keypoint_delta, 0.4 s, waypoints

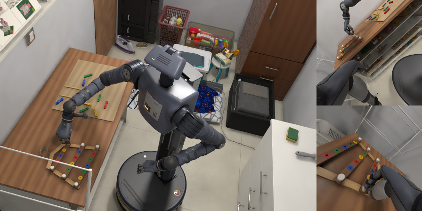R -363 1572 1059, 0 100 -1, -23 -1 -97, 0, tips 15 40 124, 23 48 125, 6 48 125, -10 42 60, -21 40 54. L 130 1587 897, 0 100 0, 94 0 -35, 96, tips 15 12 123, 21 -106 124, 4 -106 125, -13 -107 122, -28 -104 102. Base. Camera 1622, 8 74 66, 99 -11 0

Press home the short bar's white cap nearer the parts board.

R522490499502500500502500500t501511496i500498499m499497498r500500499l500500499 L498499501500500499500501499 B500500499
